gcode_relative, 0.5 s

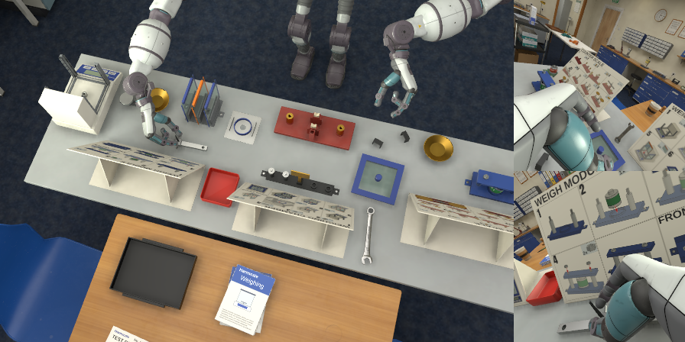R 939 -378 51, 3 82 -58, 99 -12 -11, 7, tips 22 39 153, 23 78 155, 9 54 92. L 711 368 249, 75 -34 -58, -41 -91 0, 27, tips 21 -25 153, 22 -91 155, 9 -54 92. Base. Camera 1622 269 1933, -32 -15 -94, -28 96 -6

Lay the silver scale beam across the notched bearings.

T1 G91 G1 X0.9 Y-0.7 Z-10.6 A0.3 B0.4 C0.0 S0.0
T1 M100 (thumb) -0.5 1.9 -1.0
T1 M100 (index) 0.0 -3.1 -0.7
T1 M100 (middle) 0.1 0.0 -1.9
T2 G91 G1 X0.0 Y0.0 Z0.0 A0.0 B0.0 C0.0 S27.1
